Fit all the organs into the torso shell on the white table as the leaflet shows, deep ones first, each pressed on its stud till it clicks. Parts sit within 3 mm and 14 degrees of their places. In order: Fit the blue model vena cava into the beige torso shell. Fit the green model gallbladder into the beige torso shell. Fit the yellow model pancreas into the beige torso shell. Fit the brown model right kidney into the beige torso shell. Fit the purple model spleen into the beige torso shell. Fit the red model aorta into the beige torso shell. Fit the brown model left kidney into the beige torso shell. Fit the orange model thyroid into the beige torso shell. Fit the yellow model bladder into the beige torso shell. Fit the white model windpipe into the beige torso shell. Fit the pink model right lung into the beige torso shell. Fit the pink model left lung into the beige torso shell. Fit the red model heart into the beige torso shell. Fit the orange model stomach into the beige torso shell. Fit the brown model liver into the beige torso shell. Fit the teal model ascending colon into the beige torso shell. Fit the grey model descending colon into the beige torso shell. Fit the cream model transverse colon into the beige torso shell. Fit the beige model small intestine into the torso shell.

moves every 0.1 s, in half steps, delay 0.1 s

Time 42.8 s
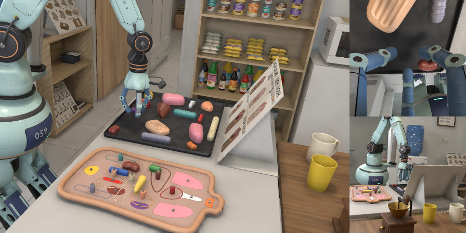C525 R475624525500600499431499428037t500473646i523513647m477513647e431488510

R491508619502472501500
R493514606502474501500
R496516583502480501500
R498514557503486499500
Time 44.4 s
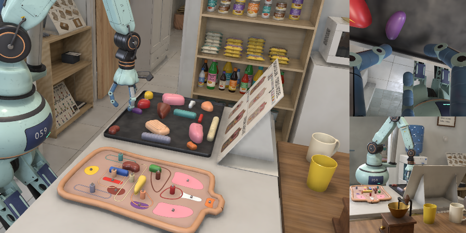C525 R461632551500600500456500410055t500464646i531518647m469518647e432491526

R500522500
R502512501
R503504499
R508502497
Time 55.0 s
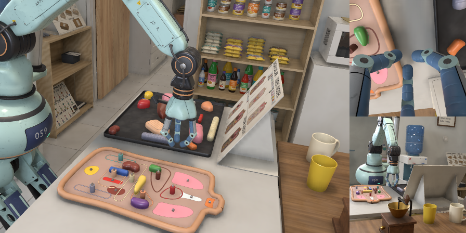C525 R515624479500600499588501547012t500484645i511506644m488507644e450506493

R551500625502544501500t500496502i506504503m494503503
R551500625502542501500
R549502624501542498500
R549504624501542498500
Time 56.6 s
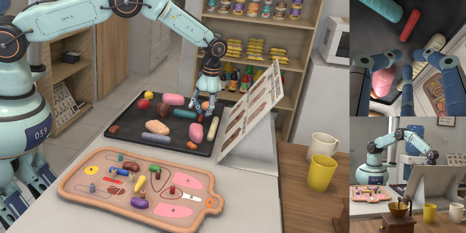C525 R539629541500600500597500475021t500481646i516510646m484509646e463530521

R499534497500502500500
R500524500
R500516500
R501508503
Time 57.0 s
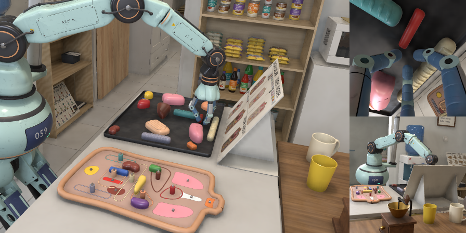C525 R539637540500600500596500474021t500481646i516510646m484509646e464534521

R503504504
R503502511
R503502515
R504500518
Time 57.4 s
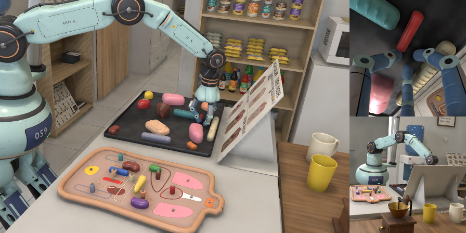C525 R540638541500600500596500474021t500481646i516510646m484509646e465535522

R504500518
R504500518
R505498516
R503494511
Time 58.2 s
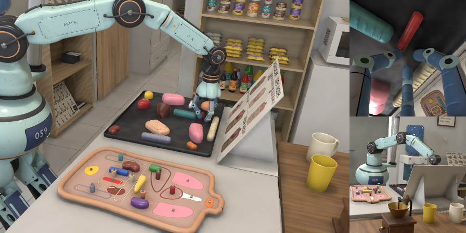C525 R541635547500600500596500474021t500481646i516510646m484509646e465537525

R500474545
R499478555
R499480551
R500488531
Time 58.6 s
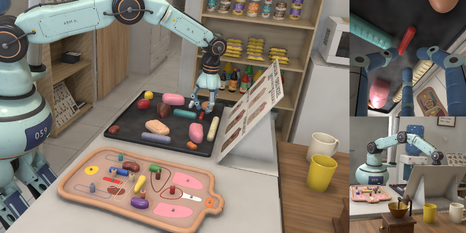C525 R541629555500600500596500474033t500475646i521512646m479512646e463536529

hold
hold
R500500500
R500502500
R499520502500498500500
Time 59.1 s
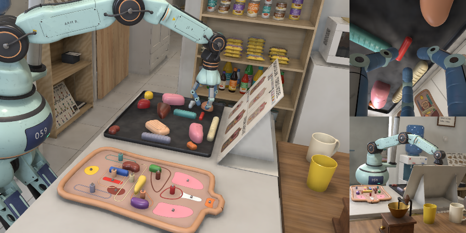C525 R541627559500600500596500474033t500475646i522513646m479512646e463537531

R499538502500496500500
R499542502
R500536500
R500528500
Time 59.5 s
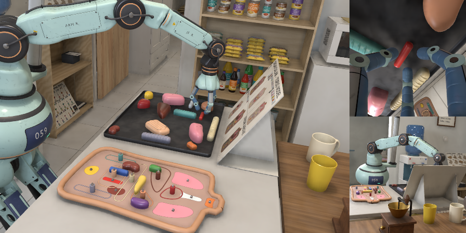C525 R540634559500600500597500475033t500475646i522513646m479512646e464540531

R500518500
R500508500
hold
hold
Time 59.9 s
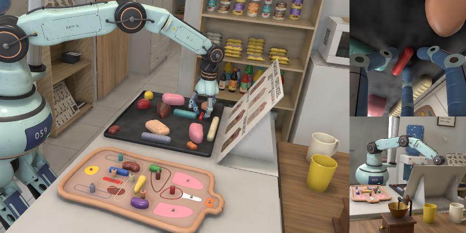C525 R541638559500600500597500475033t500475646i522513646m479512646e465543532

Rt500504500i496498500m504498500
hold
Rt500504500
Rt500504500i496498500m504498500
Rt500504500i496498500
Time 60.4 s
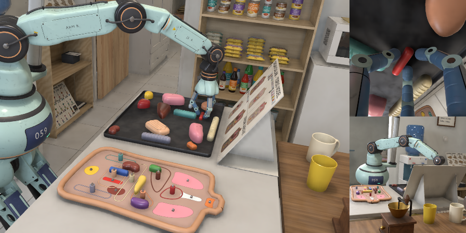C525 R540638559500600500597500475025t500479646i518511646m482510646e465543531

Rt500504500i496498500m504498500
Rt500505500i496497500m504498500
Rt500501500i500499500m500499500
Rt500503498i496497498m503497498
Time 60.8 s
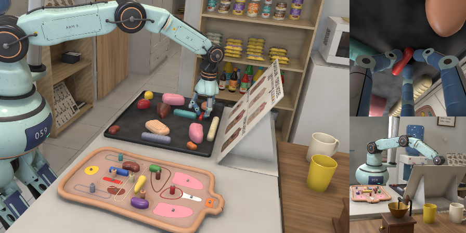C525 R540638559500600500597500475018t500483647i515509647m486509647e465543531

Rt500507496i492494495m507495495
Rm507495496
Rm506496497
Ri496496498
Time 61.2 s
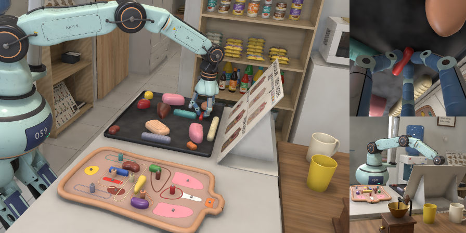C525 R540638559500600500597500475012t500483646i510508644m489508644e465543531

hold
hold
R500486500
R499470497
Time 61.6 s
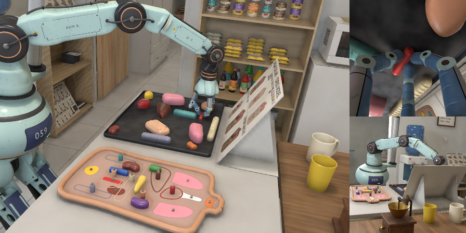C525 R540638559500600500597500475012t500483646i510508644m490508644e465543531

R492452485500506500500
R482442469500512500500
R468452443500522500500
R455470421499530502500
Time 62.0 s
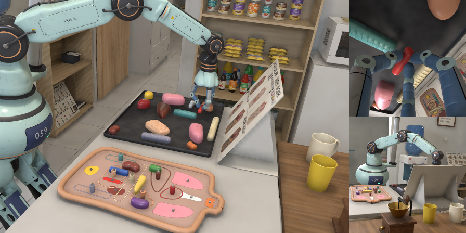C525 R537627552501600500594499466011t500483646i510508644m490508644e461528527

R446484403499536502500
R441494396499540502500
R438498394499542502500
R435500390499544502500
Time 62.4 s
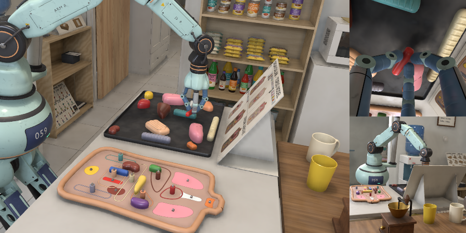C525 R525625533500600500583500444011t500483646i510508644m490508644e456515518

R439500392499542502500
R439500392499542502500
R439500392499542502500
R438500389499542502500
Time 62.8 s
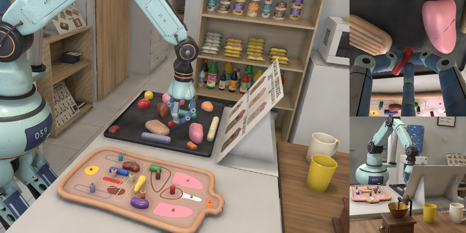C525 R511625508500600501560500420011t500483646i510508644m490508644e449504506

R439500392499540502500
R439500392500540500500
R437500391497542501500
R438500394497542501500
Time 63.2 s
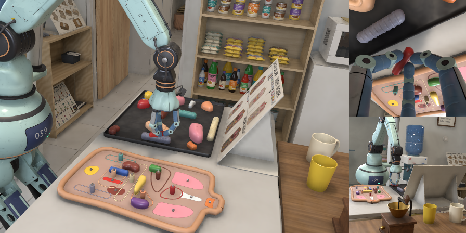C525 R498625484501600501532501405011t500483646i510508644m490508644e442497494

R439500392499542502500
R439500392499542502500
R439502392499542502500
R439506395499540502500
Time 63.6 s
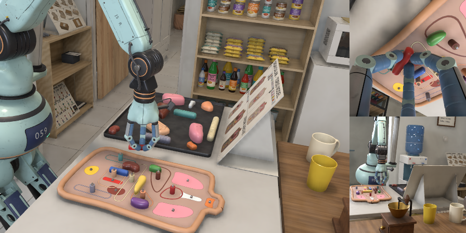C525 R484625460500600501500501400011t500483646i509508644m490508644e436494483

R446512403497536501500
R452516415497534501500
R464514439499524502500
R478510460499514502500
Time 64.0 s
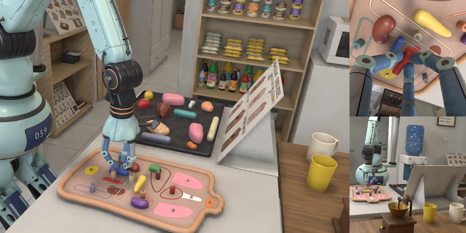C525 R471628439500600501471501404011t500483646i509508644m491508644e432495471

R490504479498508499500
R498500495498502499500
hold
hold
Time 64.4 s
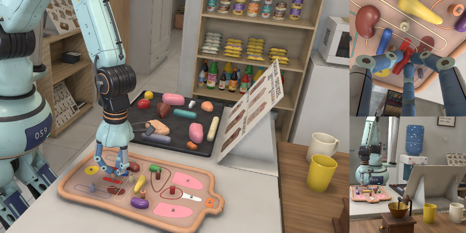C525 R470628436500600500468500405011t500483646i509508644m491508644e431496470

R501510503500498500500
R502518505500496500500
R502524505
R501528503500498500500
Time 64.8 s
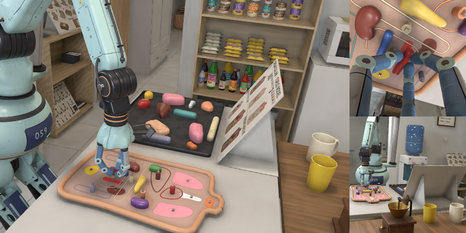C525 R470631437500600500470500405011t500483646i509508644m491508644e432497469

R500524500
R500518500
R500512500
R500510500
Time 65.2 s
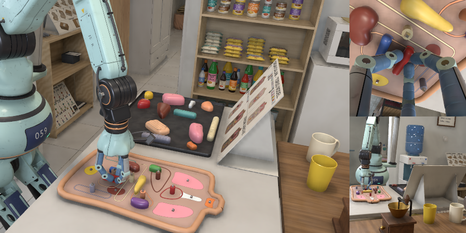C525 R470636437500600500471500404011t500483646i509508644m491508644e435500468

R500508500
R500508500
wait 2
R499506502t500506498
R501504503t500504499i500497500m500497500
R501492503t500500499i505500502m495500502
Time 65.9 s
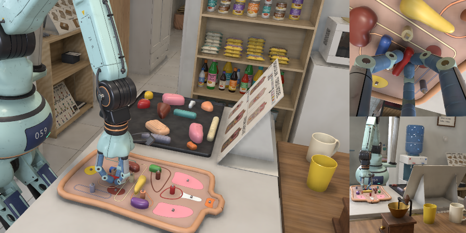C525 R470636437500600500471500404011t500483646i509508644m491508644e435500467

R500470500500498500500t500497500i508501502m492501502
R499426497500496500500t500497501i508501502m493501502
R498394499500496500500t500497501
R497424501
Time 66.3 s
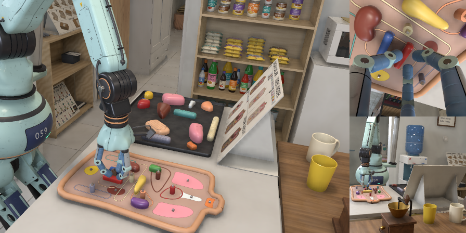C525 R470628437500600500472500404020t500481646i515509646m485509646e431496470

R500474500i500501500
hold
hold
hold
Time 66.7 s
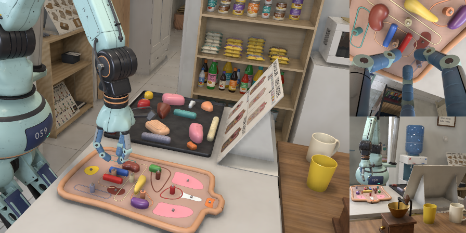C525 R470618437500600500473500404023t500480646i517510647m483510647e427490474

B500497500
B500492500
B501486500
B501481500
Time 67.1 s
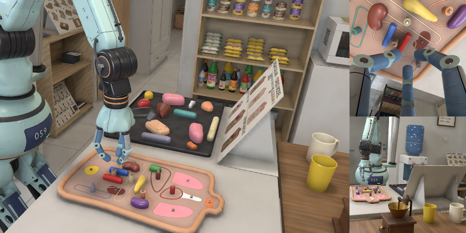C525 R470618435500600500473500404023t500480646i517510647m483510647e426490471

B501476500
B501472500
B501469499
B502466499
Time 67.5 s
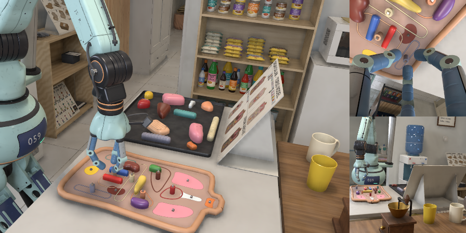C525 R468619426500600500473500404023t500480646i517510647m483510647e424490462

B502464500
B502464500
B501465500
B501467500
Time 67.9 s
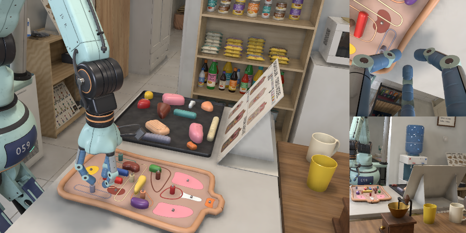C525 R465619410500600500473501404023t500480646i517510647m483510647e422490447

B501470500
B502472499
B501476499
B501481500
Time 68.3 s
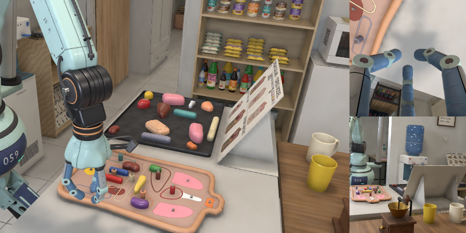C525 R462619397500600500473500404023t500480646i517510647m483510647e419490434

B501486500
B500491500
hold
hold
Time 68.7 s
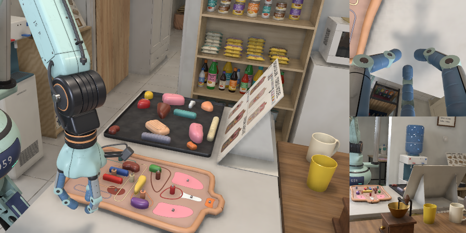C525 R461619390500600501473501404023t500480646i517510647m483510647e417490427

hold
hold
hold
hold
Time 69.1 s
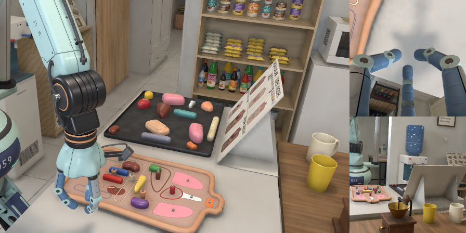C525 R461619390500600500473500404023t500480646i517510647m483510647e417490427

hold
R500500518t500493500i506503500m494504500
R499502538499498502500t500489500i510505500m490506500
R497502566499496502500t500491500
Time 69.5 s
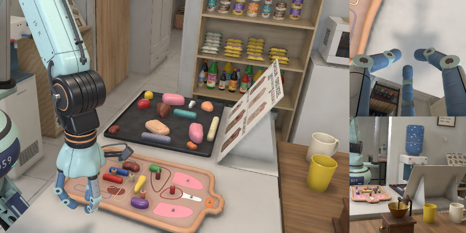C525 R461619392500600500473501404025t500479646i518511647m482510647e417490428

R497502593500494500500i505503500m495503500
R498504614500492500500
R496506622500492500500
R496506626500494500500
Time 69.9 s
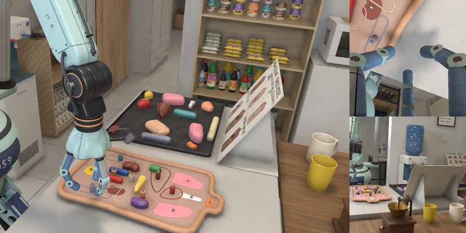C525 R460619411500600499477499403044t500470647i526515647m474515647e416487436

R496504626502494501500
R495504628503492499500
R496506626503492499500
R498506627502492501500
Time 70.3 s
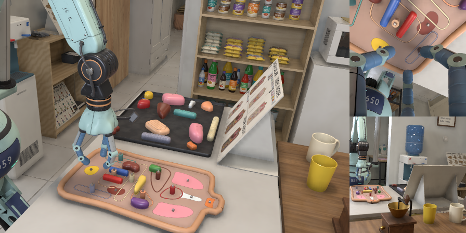C525 R460621439500600499482499402044t500470647i526515647m474515647e416484448

R497506624502492501500
R497506629503492499500
R497506629503492499500
R497506629502492501500
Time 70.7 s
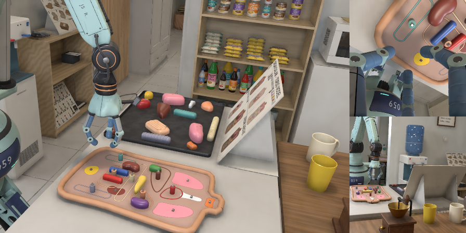C525 R459622467500600499489499401044t500470647i526515647m474515647e417484459

R498506627502494501500
R498508627502494501500
R498512627503492499500
R497516615503492499500
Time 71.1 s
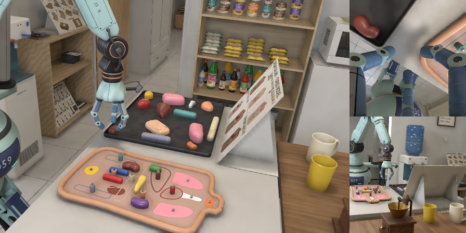C525 R458623495500600499494499400044t500470647i526515647m474515647e419487472

R497520602502494501500
R500518574
R500512547503498499500
R500506522
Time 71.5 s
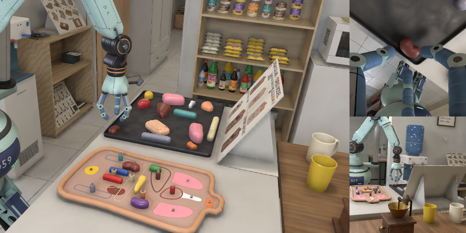C525 R457627517500600499498499400044t500470647i526515647m474515647e422492484

hold
hold
hold
R504514500
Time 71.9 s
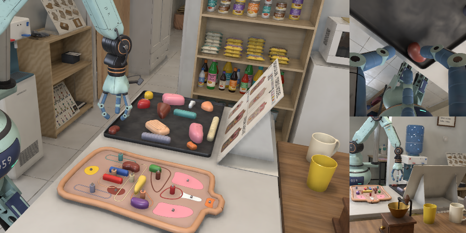C525 R457628519500600500499500400044t500470647i526515647m474515647e423493486

R506528501500498500500
R505530503
R502524501
R498518499
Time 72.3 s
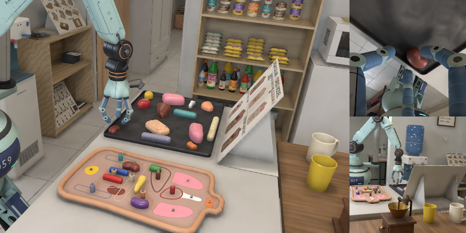C525 R458633520500600500500500400044t500470647i526515647m474515647e426497488

R498514499
R503508499
R505504498
R509502496
